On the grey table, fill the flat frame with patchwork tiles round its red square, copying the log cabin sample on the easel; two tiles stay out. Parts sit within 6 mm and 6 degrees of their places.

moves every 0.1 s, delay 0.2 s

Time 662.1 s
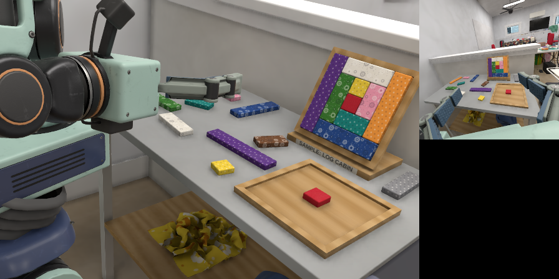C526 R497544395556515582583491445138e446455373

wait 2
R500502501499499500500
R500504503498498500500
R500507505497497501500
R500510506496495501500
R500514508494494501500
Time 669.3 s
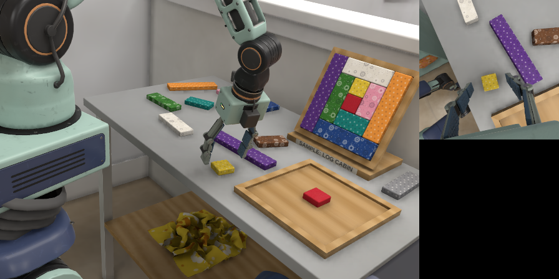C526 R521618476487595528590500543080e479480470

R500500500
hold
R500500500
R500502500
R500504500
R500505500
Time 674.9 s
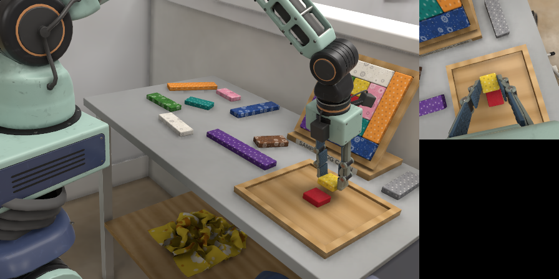C526 R579614454525595518560500420043e495497468

R501505500
R500505500
R499506500
R499505499
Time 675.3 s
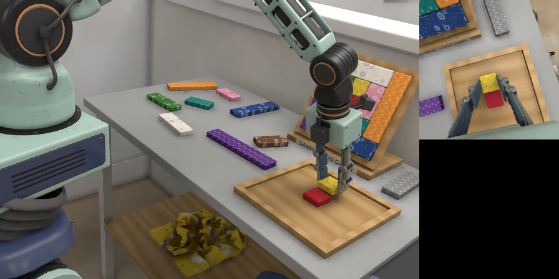C526 R580617454525595518560499420043e496498469

R499504500
R499504500
R499504500
R500504499
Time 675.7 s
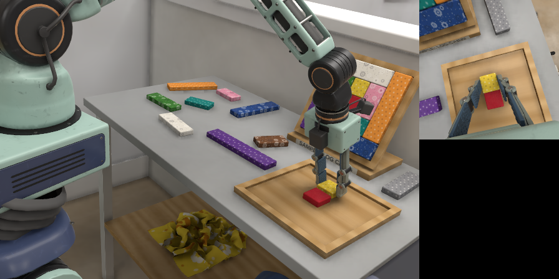C526 R579619454525595518560499420043e497499469

R500503499
R500503499
R500502500
R500500500500500500500
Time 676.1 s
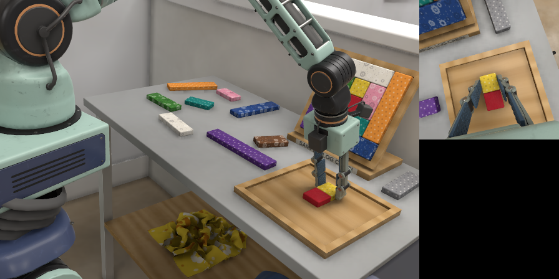C526 R579620454525595518560499420043e497500469

hold
hold
hold
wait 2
R500500500500500500510
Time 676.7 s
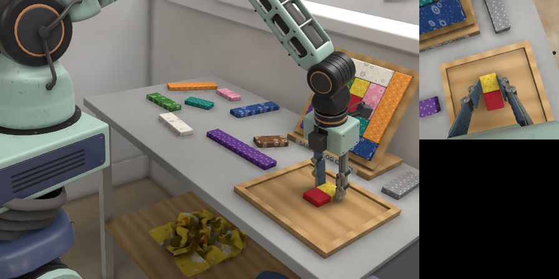C526 R579620454525595518560499420043e497500468

hold
hold
hold
hold
hold
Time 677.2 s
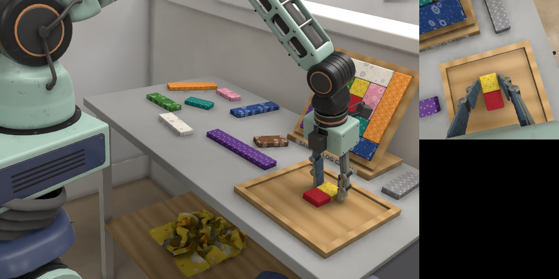C526 R579620454525595518560499420053e497500468

R500491500
R499482503500500500540
R494475517500500500540
R488476534500500500540
R483485547500500500540
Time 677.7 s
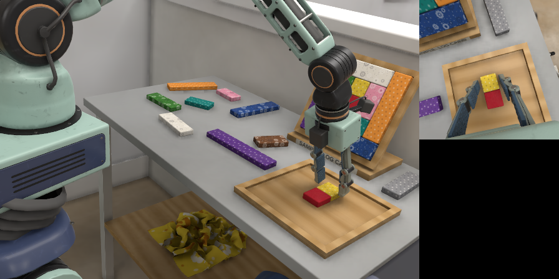C526 R579616454525595518560499420054e496497468

R480496555500500500534
R480503558
R480503559501501500500
R479502558e470507524
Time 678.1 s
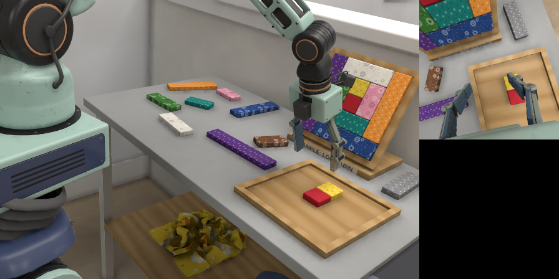C526 R572610472526595518560499420103e484492476

R479502557501500499500
R480502558
R480502559
R480502558
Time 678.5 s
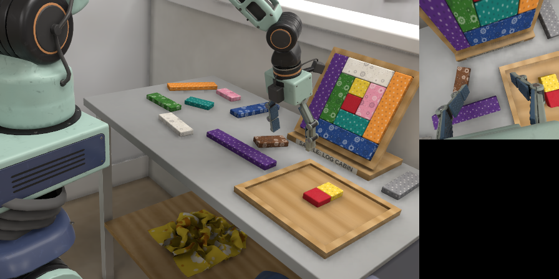C526 R563611497527595519559499419109e471495485

R480502557501501499500
R479502558
R479502557
R480502558
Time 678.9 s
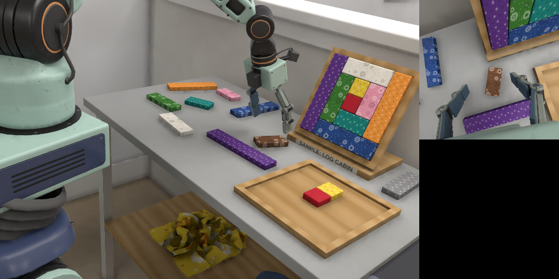C526 R553612523527594519559499419109e459501493

R480503557501500499500
R481503553
R484501547
R487501538
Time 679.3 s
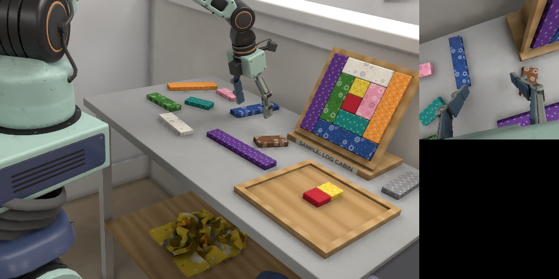C526 R544613547528594519558499419109e451511498

R490501529502500500500
R495501516
R498500505
hold
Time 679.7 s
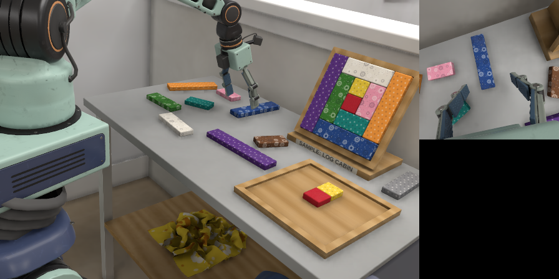C526 R537613564529594520558499419109e450520501

hold
hold
B503504500
B508510500
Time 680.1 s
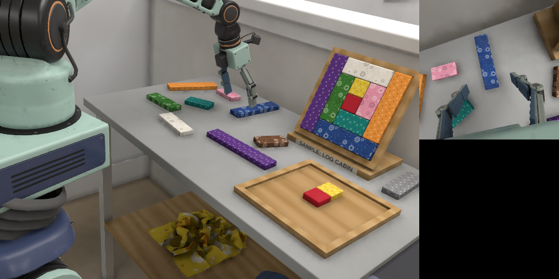C526 R537613565529593521558500419109e449520501

R500501501 B515518500
B520524500
B523529500
B525532500
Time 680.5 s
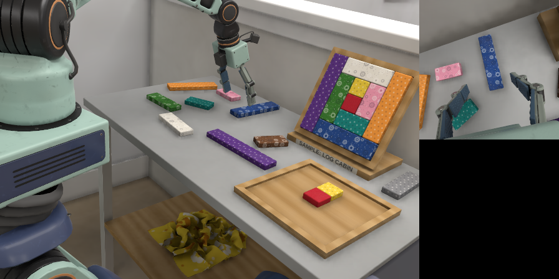C526 R536613570529593521558501419109e448520506

B527533500
B527533500
B525530500
B521526500
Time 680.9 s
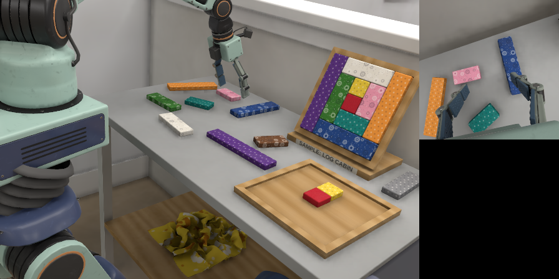C526 R532613587529593521558500419109e445520522

B516521500
B511514500
B506506500
hold
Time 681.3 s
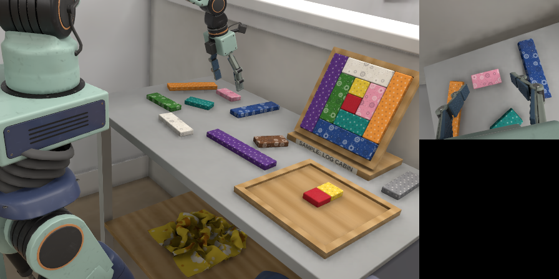C526 R529613602529593521558500419109e442520537

hold
hold
hold
R503506502
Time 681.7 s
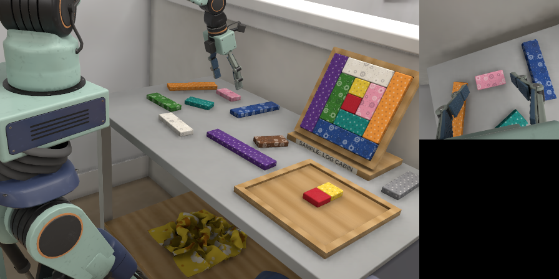C526 R529613604529593521558500419109e442520539

R505511503500501500500
R506517503
R504518502500501499500
R502517501
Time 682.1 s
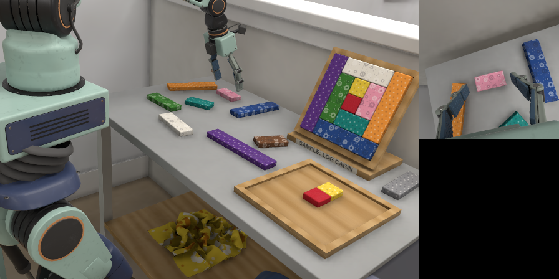C526 R530616604529593521558500418109e443522539

R500513501
R500507500
hold
hold
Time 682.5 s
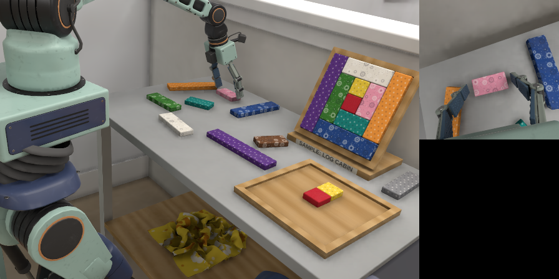C526 R531623605530593520557500418109e445527540

R500500500500500500472
hold
hold
hold
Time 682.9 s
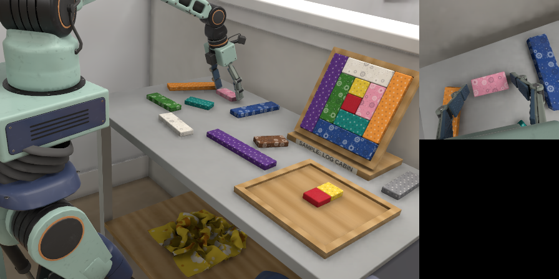C526 R531623605530593520557500418106e445528540

hold
hold
R500500500500500500492
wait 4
R500490500
R501479498
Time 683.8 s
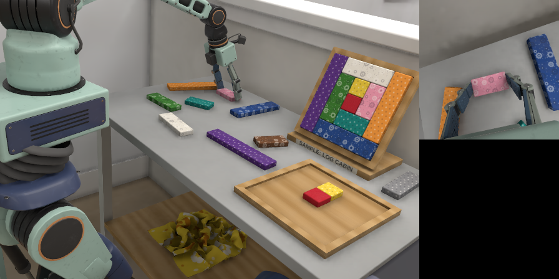C526 R531623605530593520557500418088e445528540

R504468486500504500500
R508465472500508500500
R512475456500512500500
R516490445499515500500
